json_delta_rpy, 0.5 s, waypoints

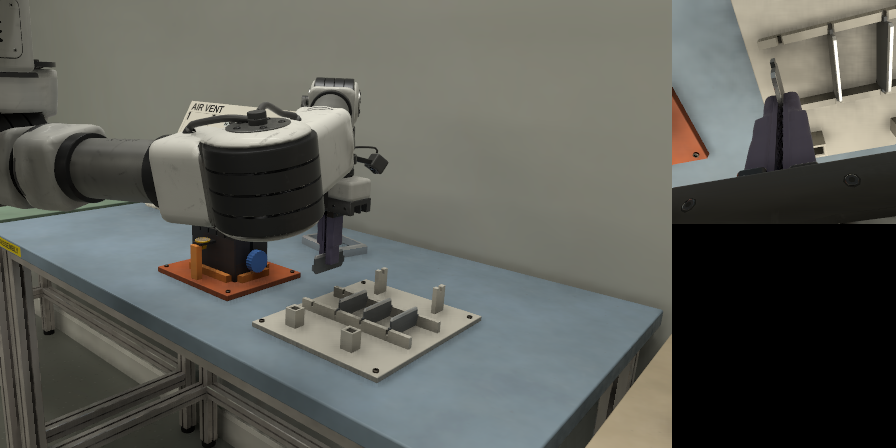R 608 -196 87, 1 0 -100, -9 -100 0, 2. Base. Camera -67 -678 346, 79 56 -25, 58 -81 4

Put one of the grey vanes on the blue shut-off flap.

{"arm": {"position": {"x": 5.1, "y": 91.6, "z": 49.9}, "rotation": {"roll": 0.1, "pitch": 0.2, "yaw": 0.0}, "grip": 0.00}}
